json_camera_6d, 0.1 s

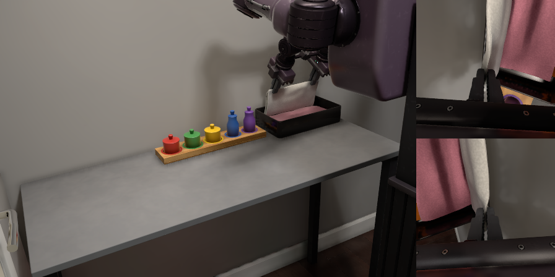R 421 -232 1665, -15 63 76, -42 -74 53, 4. L 256 -191 1596, -15 64 76, 42 73 -53, 4. Base. Camera 646, -7 -91 -41
{"right": {"position": [0.421, -0.232, 1.665], "rotation": [-0.897, 0.235, -0.373, -0.415, -0.738, 0.532], "gripper": 0.004}, "left": {"position": [0.256, -0.191, 1.596], "rotation": [0.897, -0.236, 0.375, 0.417, 0.735, -0.535], "gripper": 0.004}, "base": [0.000, 0.000, 0.000]}

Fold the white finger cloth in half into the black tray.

{"right": {"position": [0.428, -0.223, 1.654], "rotation": [-0.897, 0.235, -0.374, -0.420, -0.715, 0.559], "gripper": 0.004}, "left": {"position": [0.263, -0.181, 1.585], "rotation": [0.897, -0.236, 0.375, 0.422, 0.712, -0.562], "gripper": 0.004}, "base": [0.000, 0.000, 0.000]}
